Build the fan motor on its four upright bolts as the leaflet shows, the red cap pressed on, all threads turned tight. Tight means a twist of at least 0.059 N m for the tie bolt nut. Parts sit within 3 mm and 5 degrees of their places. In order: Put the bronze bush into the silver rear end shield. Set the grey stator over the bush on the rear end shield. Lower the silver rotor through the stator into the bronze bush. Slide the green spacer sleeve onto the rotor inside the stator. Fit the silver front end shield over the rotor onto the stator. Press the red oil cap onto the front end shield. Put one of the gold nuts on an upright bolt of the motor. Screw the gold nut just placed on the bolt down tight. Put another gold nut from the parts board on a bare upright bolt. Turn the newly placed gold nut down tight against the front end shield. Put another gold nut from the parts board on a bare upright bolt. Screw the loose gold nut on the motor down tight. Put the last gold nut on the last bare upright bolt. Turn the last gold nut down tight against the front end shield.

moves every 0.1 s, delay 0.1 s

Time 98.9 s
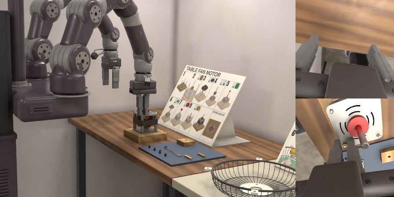C511 R495604693500600499588501548013e470491659 L458588764500600500549500413094e422482729

R499499499500441500500
R499499499500440500500
R499499499500439500500
R500499499500448500487
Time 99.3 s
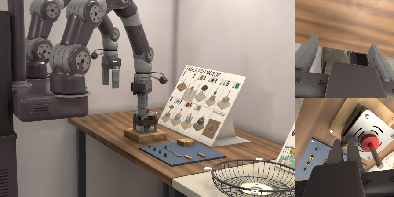C511 R494604693499600499528501596013e470491659 L458588764500600500549500413094e422482729

R500499499501489500500
R500499499501533500500
R500499499500553500500
R500499499500557500500
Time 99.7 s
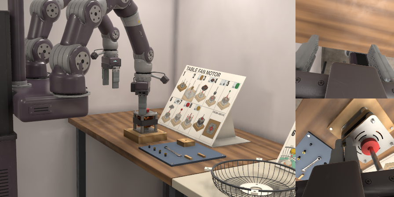C511 R494604693499600499520501598007e470491659 L458588764500600500549500413094e422482729

R500499499500556499500
R500499499500557499500
R500499499500557500500
R500499499501557500500
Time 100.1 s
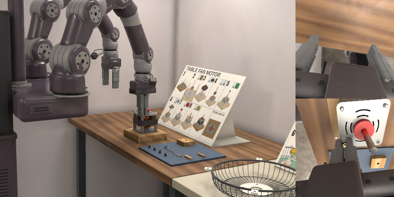C511 R494604693500600499587500550007e469491659 L458588764500600500549500413094e422482729

R500499499501556500500
R500499499500557500500
R500499499500557500500
R500499499500556500500
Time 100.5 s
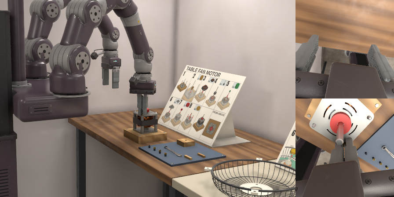C511 R495604693500600499595500468007e470491659 L458588764500600500549500413094e422482729

R500499499501557500500
R499499499501557500500
R499499499500557500500
R499499499500556500500
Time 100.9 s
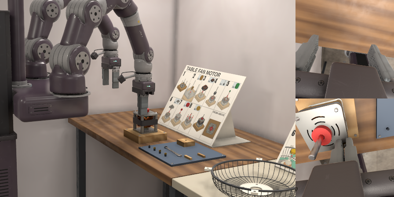C511 R495604693500600499538500408007e470491659 L458588764500600500549500413094e422482729

R499499499500556500500
R499499499500556500500
R499499499500556500500
R499499499501557499500
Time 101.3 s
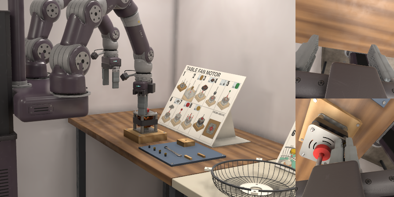C511 R495604693499600499466499406007e470491659 L458588764500600500549500413094e422482729

R499499499501556499500
R499499499500553500500
R499499499500533501500
hold
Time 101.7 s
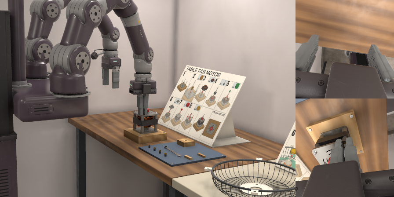C511 R495604692499600499405499467007e469491659 L458588764500600500549500413094e422482729

hold
hold
R500499500500511500500
R500499500500521500500
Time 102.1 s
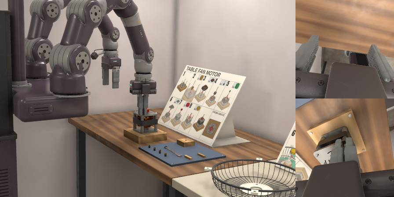C511 R495604692499600499404499473007e470491659 L458588764500600500549500413094e422482729

R500499500500525499500
R500499500501524499500
R500499500501515500500
hold
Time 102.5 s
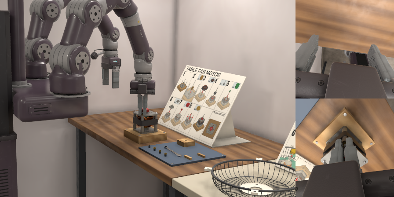C511 R495604693499600499400499508007e470491659 L458588764500600500549500413094e422482729

hold
R500499499500510499500
R500499499500520499500
R500499499500524500500
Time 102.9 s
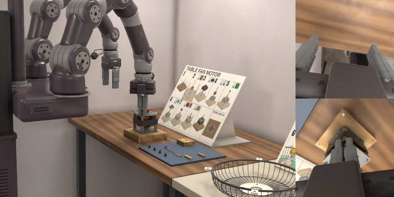C511 R494604693500600499402500520007e470491659 L458588764500600500549500413094e422482729

R500499500501523500500
R500499500501514500500
hold
hold
